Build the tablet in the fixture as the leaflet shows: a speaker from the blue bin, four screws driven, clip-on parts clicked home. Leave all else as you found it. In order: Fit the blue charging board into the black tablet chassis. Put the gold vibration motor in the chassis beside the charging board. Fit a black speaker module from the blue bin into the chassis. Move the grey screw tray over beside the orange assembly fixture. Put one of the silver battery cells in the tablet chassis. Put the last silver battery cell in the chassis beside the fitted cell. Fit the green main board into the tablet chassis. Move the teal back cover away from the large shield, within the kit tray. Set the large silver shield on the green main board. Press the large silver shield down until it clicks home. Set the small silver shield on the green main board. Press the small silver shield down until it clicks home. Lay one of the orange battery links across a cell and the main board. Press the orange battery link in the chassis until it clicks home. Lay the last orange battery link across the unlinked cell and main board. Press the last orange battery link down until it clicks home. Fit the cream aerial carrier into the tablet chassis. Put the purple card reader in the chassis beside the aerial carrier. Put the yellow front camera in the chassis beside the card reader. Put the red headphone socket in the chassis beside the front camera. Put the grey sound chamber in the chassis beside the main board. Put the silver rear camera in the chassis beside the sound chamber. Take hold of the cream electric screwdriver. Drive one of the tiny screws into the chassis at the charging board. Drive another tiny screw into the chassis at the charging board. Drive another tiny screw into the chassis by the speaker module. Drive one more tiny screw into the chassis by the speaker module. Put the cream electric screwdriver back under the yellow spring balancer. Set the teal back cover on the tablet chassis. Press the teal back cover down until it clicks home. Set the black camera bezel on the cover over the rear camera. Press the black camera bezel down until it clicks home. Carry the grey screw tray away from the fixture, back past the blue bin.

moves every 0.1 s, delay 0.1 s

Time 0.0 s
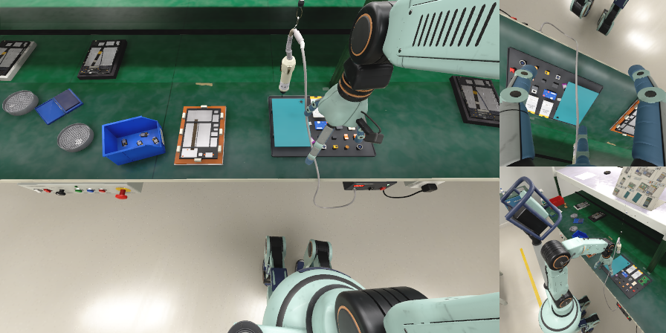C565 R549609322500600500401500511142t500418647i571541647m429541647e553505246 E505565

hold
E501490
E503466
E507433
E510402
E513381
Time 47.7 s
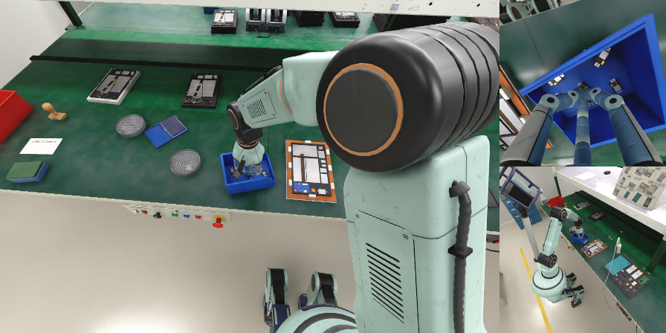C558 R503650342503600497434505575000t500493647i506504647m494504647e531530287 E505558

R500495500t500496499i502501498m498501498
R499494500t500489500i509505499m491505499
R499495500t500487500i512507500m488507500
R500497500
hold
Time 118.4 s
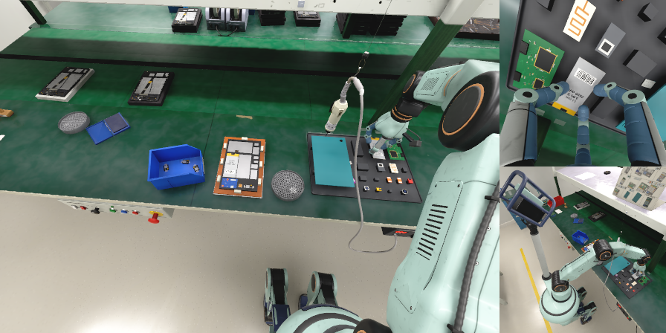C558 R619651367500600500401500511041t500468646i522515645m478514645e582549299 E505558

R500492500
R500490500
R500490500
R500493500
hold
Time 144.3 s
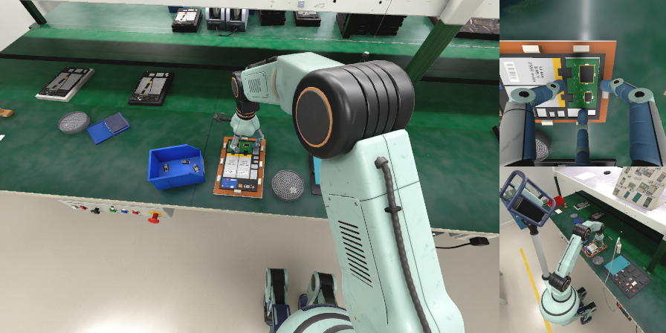C558 R498650370493600501559503581060t500462647i533519646m467519647e530545300 E505558

R499500500
hold
R498500500
hold
R499500500
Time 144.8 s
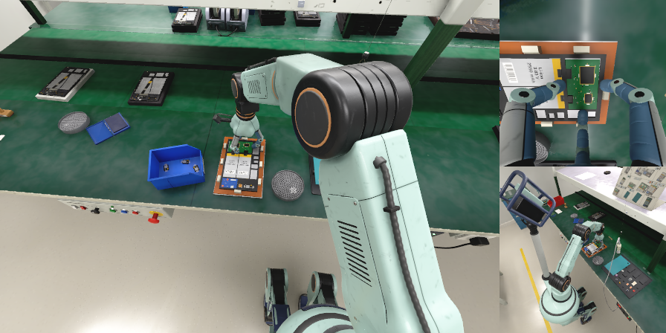C558 R497650371493600501559503581061t500462647i533519646m466519647e529545300 E505558

R499500500m501499500
hold
R499500500m502499499
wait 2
R501499500
R501497500m499500500
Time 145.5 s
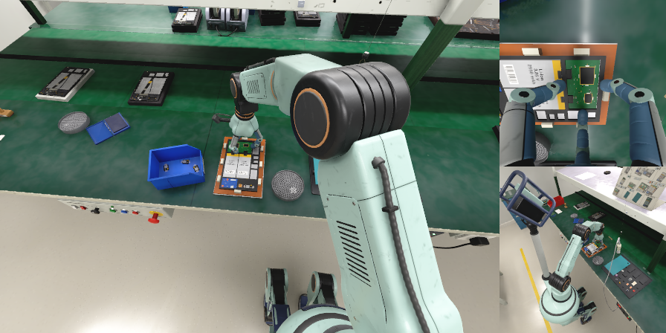C558 R497650371493600501559503581060t500462647i533519646m468519646e529545300 E505558

R500495500
R496494500500500497500
R493493501500500495500
R493494501499500495500
R496496500499500497500
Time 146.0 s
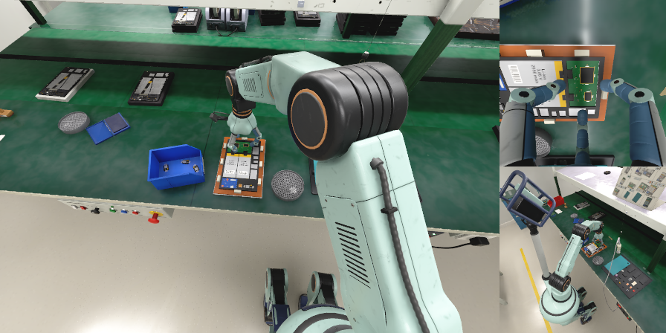C558 R495648371497600501559501581060t500462647i533519646m467519646e528545299 E505558

R498498500500500498500
hold
hold
hold
hold
R500495500
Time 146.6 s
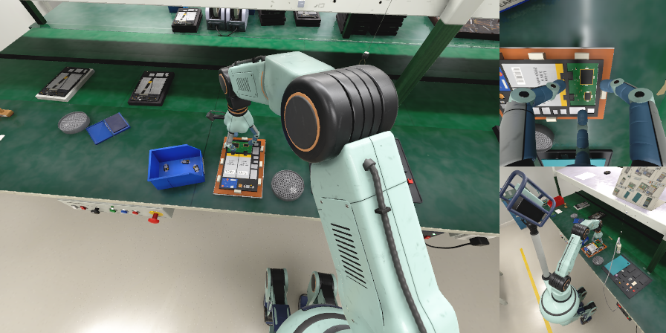C558 R494647371500600500559500581060t500462647i533519646m467519646e526546299 E505558

R500491500
R500489500
R500490500
R500493500
hold
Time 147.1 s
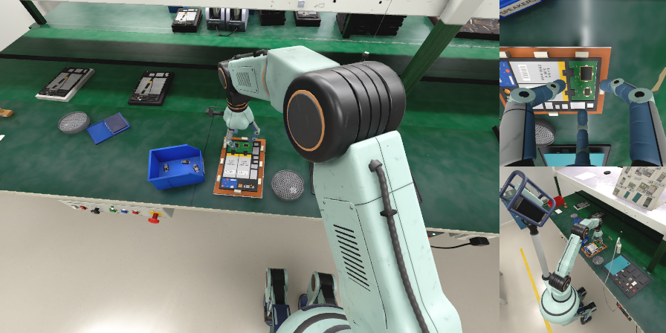C558 R494642371500600500559500581060t500462647i533519646m467519646e527544298 E505558

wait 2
Rt500496501i503502501m497502501
Rt500477502i519511502m481512502
Rt500453495i542524496m458525496
Rt500444485i553531484m449530486
Rt500455480i544525480m457525480
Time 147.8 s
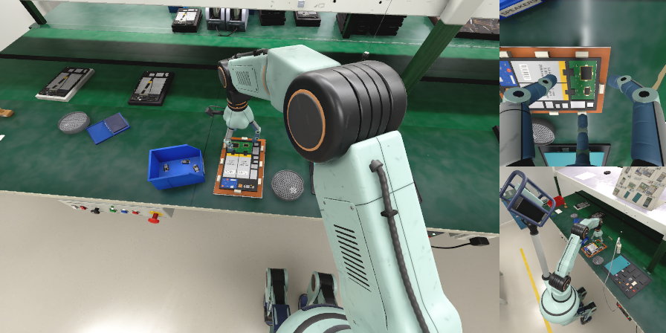C558 R494642371500600500559500581106t500438648i552530649m448530649e527544298 E505558

Rt500474485m475514484
Rt500488492
Rt500491493
Rt500496495
hold
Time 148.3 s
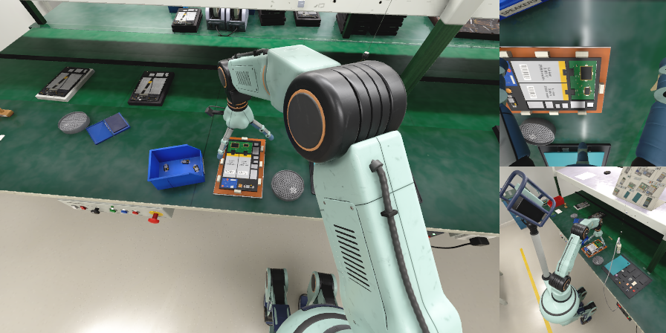C558 R494642371500600500559500581142t500391629i596555629m405555629e527544298 E505558

Rt500500499
R502494498t500512509i488494508m511494508
R506482494500499500500
R514472484500498500500t500512510m510495507
R524468472500496500500t500504503i493496505m508496505
